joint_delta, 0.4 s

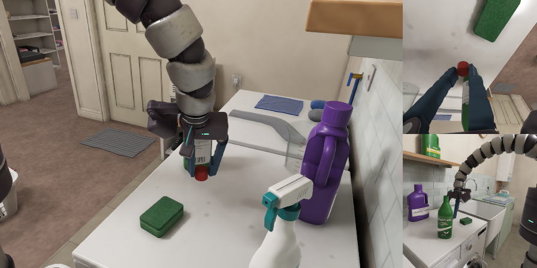R joints -3 24 24 13 5 19 -113, 610 -180 83, 11 27 -96, -93 37 -1, 34. Torso joints 385. Camera 399 -722 500, 34 81 -47, 93 -37 3

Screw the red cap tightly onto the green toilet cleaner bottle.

R525476479484484559457466
